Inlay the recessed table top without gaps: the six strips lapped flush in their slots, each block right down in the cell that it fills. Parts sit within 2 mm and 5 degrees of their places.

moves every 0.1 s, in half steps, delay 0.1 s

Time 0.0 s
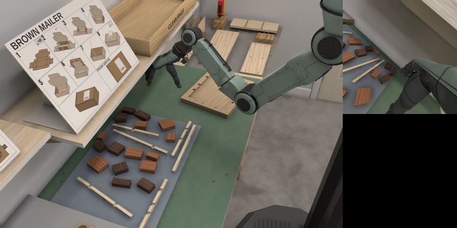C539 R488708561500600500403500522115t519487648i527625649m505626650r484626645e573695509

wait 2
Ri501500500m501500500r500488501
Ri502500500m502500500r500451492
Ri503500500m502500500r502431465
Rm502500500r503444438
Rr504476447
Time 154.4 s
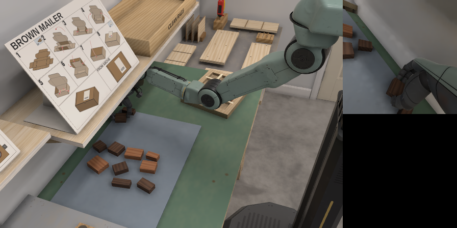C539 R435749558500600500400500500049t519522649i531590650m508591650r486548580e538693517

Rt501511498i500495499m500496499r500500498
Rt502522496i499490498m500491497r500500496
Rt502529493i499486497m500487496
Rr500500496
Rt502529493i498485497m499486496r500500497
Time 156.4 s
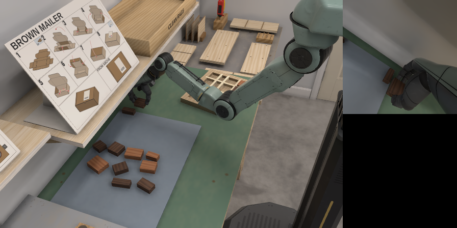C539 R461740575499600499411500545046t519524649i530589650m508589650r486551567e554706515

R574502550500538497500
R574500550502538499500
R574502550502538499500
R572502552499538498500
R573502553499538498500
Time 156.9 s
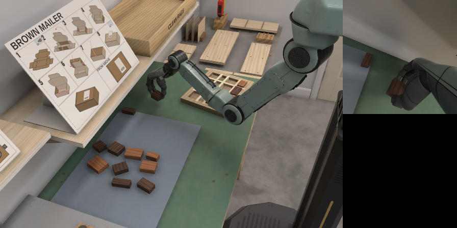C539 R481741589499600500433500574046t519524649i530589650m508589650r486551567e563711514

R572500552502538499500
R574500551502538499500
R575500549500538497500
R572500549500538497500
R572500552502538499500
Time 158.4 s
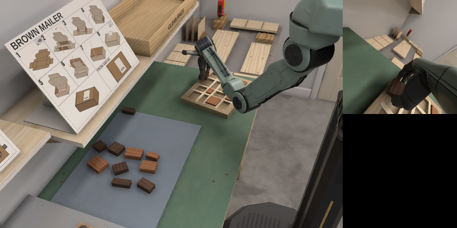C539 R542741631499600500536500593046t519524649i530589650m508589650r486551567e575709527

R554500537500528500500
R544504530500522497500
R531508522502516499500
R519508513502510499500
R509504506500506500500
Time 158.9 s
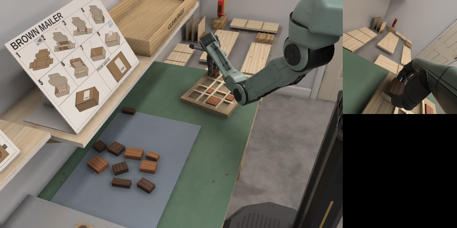C539 R555742639499600500555500583046t519524649i530589650m508589650r486551567e576704535

R503500500500502500500
hold
hold
R500510500
R500518500500500497500
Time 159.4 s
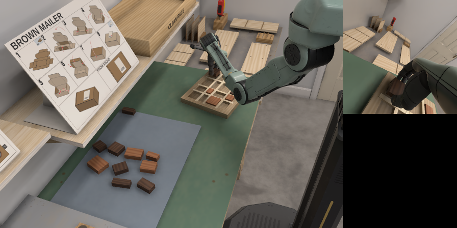C539 R556742640500600500556500583046t519524649i530589650m508589650r486551567e576704535

R500516497
hold
R499502498
R498500501
R498502504
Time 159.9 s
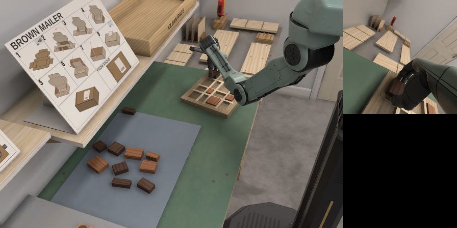C539 R556745640501600501557499582046t519524649i530589650m508589650r486551567e576705535

R500502503
R503500500
hold
R502500499
R500500497
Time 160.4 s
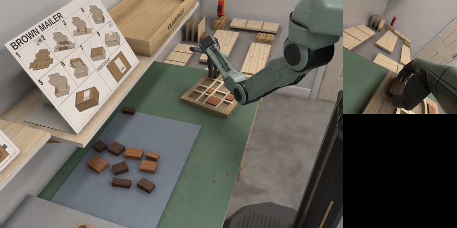C539 R556746640501600500556499583046t519524649i530589650m508589650r486551567e576704535

R499504498
R498506501
hold
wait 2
Rt501514497i500492498m500493498
Rt499500500i500499500m500499500
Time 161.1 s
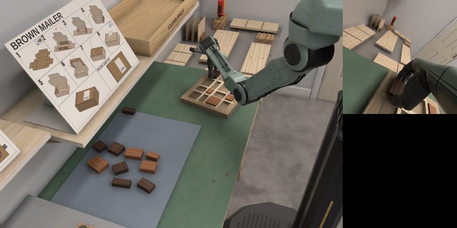C539 R556747640501600501557499582046t519524648i530589650m508589650r486551567e576704535

Rt500499500i500501500m500501500
hold
Rt500501500i500501500m500501500
Rt501500500i500501500m500501500
Rt500496500i500505500m500505500r500500501
Rt500495500r500498506
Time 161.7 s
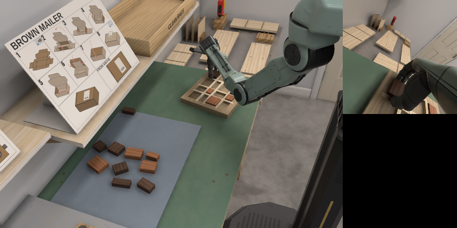C539 R556747640501600501557499582051t519521649i531591650m508591650r486551567e576704535

Rt500497500i500503500m500503500r500497508
Rm500499500r500497508
R500494497t501498500i500502500m500502500r500499506
R499482496t500494500i500506500m500506500r500500504
R492474486500496500500t500494500
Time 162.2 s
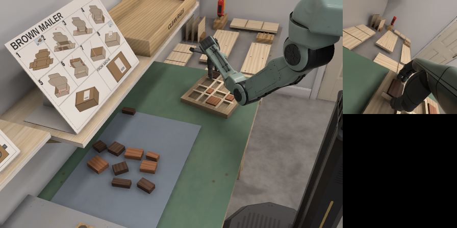C539 R556746640501600501557499582059t519517649i531596650m508595650r486548577e576705535

R482476468500488500500
R473486446500480500500r500500501
R464496430500476500500
R457500417498472501500
R453500408498470501500
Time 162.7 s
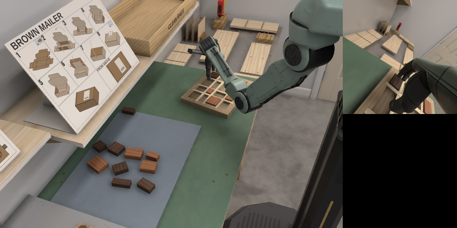C539 R550741629501600501545498589071t519511649i531601650m508601650r486548580e577710526

R451502405498468501500
R450502403497466500500
R449502401497466500500
R450502403498466501500
R450502403498466501500
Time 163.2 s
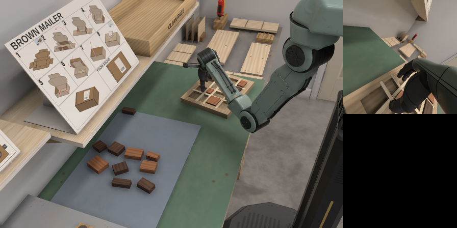C539 R536741603500600501516499599071t519511649i531601650m508601650r486548580e581720507

R450500403497466500500
R449500401497466500500
R449502401498466501500
R450502403498466501500
R448500404497466500500
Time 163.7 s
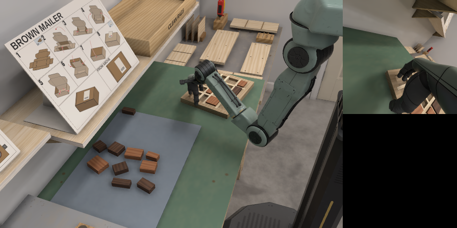C539 R523741576500600502484499599071t519511649i531601650m508601650r486548580e586724493

R447500403497466500500
R449502401498466501500
R449502401497466502500
R449502401496466501500
R447500403498466501500
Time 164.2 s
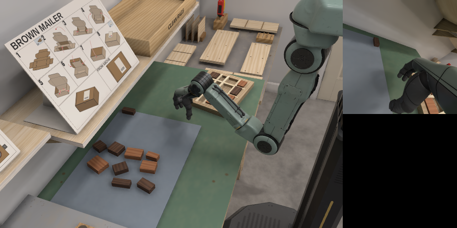C539 R509741549500600501453499588071t519511649i531601650m508601650r486548580e591726484

R447502403498466501500
R449502401497464500500
R450500403497464500500
R447500403497466502500
R447500403498466501500
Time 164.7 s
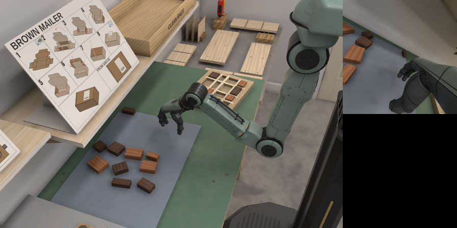C539 R495741522501600501427499568071t519511649i531601650m508601650r486548580e591726481

R449500401497466500500
R449502401497466500500
R448502404498466501500
R450500408497468502500
R456500418497472502500
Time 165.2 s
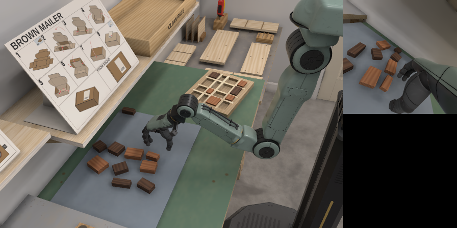C539 R481742496501600501409500542071t519511649i531601650m508601650r486548580e585725478

R464504433497476500500
R471506449498482501500
R480508465498488501500
R490508480
R495504494498498501500
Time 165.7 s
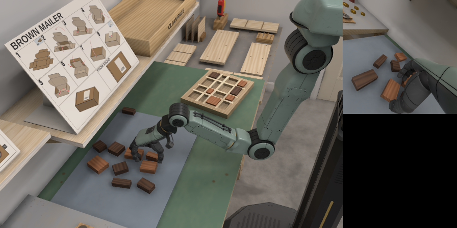C539 R472743479500600501403500523071t519511649i531601650m508601650r486548580e579724476

hold
hold
hold
R500514500
R500528500500502500500
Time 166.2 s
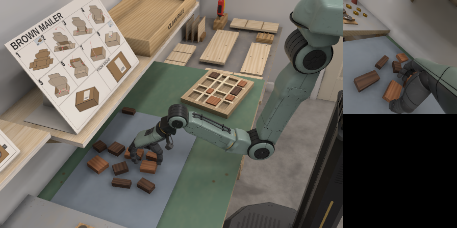C539 R471743478500600500402500522071t519511649i531601650m508601650r486548580e579724476

R501530502
R501522502
R500512500
R500504500
hold
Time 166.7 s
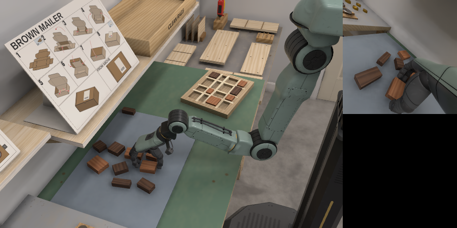C539 R471749478500600500403500523071t519511649i531601650m508601650r486548580e581724476

Rt500502500i500499500m500498500
Rt500505500i500495500m500495500
Rt500505500m500495500
Rt500505500i500495500m500495500
Rt500504500i500495500m500495500
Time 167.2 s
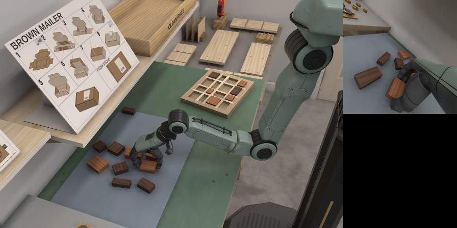C539 R471749478500600500403500523062t519515649i531596650m508596650r486548580e581725476

Rt500499500i500495500m500495500
Rt500504499i500498499m500498499
Rt501517498i499494499m500494498r500501497
Rt502528495i499490498m500490497r500500496
Rt502529495i499487498m500488497
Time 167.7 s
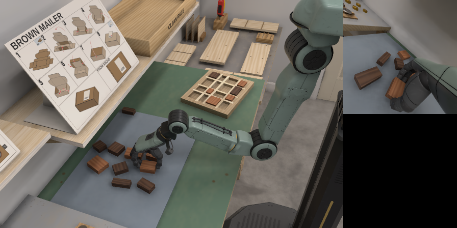C539 R471749478500600500403500523057t519517648i530594650m508594650r486549578e581725476

Rt502529495i499485498m500485497r500500497
Rr500500497
Rr500500497
Rr500501497
Rr500501497
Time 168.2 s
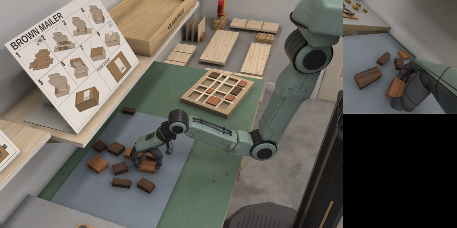C539 R471749478500600500403500523056t519518648i531593650m509593650r486548573e581725476

R500498500
R500486500r500501497
R500474500
R503464508500504500500
R508462519499508498500r500502499
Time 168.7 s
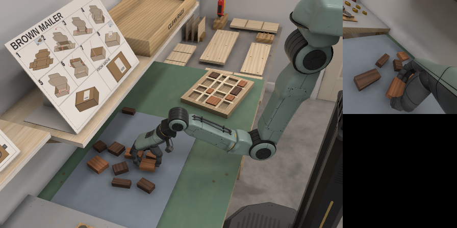C539 R471746478500600500403500523056t519518648i531593650m509593650r486550568e580724476

R517472537499516498500
R524486554500526500500
R531494567500532500500
R536498573502534499500
R536500577502536499500
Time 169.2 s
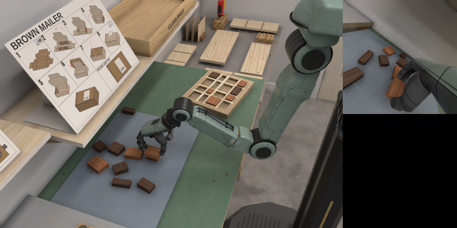C539 R477740492500600499410500544056t519518648i531593650m509593650r486552568e581725478

R535500579500538500500
R537502579502538499500
R537500579502536499500
R536500580502536499500
R535500579502538499500
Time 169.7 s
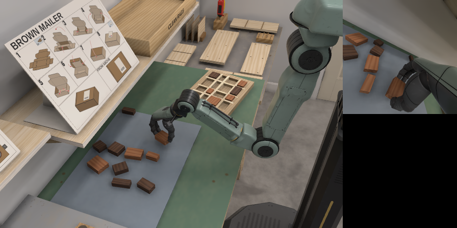C539 R487740511499600499428500570056t519518648i531593650m509593650r486552568e585725480

R536500577502538499500
R536500577502536499500
R535500579502536499500
R535500579502538499500
R536500580502538499500
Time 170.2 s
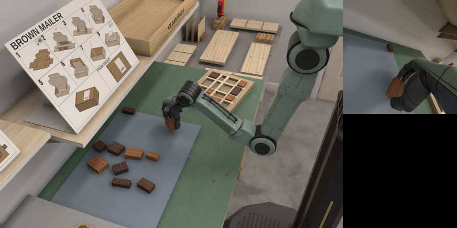C539 R498740535499600499460501592056t519518648i531593650m509593650r486552568e585725483

R536500580502536499500
R535500579502536499500
R536500577502538499500
R536500577502538499500
R535498579502536499500
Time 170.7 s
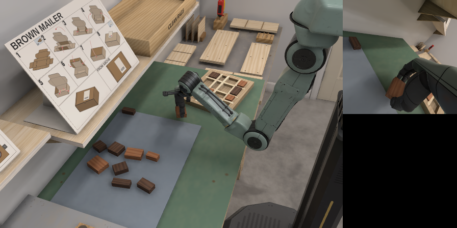C539 R508741557499600499495501600056t519518648i531593650m509593650r486552568e581724489

R535498579502536499500
R537500579502536499500
R535500579502536499500
R535498579502536499500
R534498574502536499500
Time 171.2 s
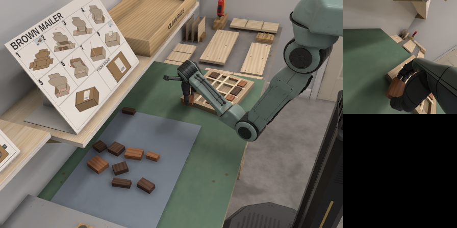C539 R518741579499600499529501596056t519518648i531593650m509593650r486552568e575720498

R532500568502532499500
R527502557503526500500
R521502546503522500500
R513506532502516499500
R510508520502510499500
